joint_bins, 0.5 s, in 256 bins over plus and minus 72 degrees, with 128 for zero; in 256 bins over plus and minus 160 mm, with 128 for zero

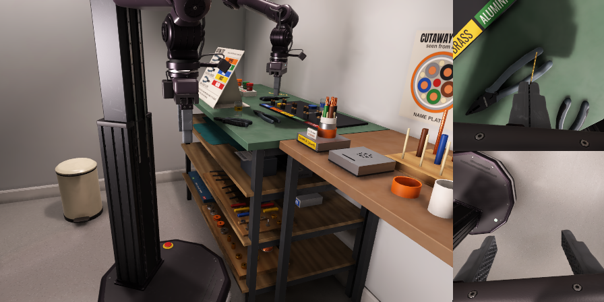R joints 59 84 -105 134 -56 -33 101, 223 -285 981, 0 0 -100, 49 -87 0, 75. L joints 25 72 -50 108 -72 -22 109, 354 352 972, -1 0 -100, -11 -99 0, 0. Torso joints 931. Base. Camera 484 -910 1187, -24 91 -35, 97 26 2

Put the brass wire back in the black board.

128 127 129 127 127 129 129 173 130 127 133 103 129 137 138 0 128 128 128 128
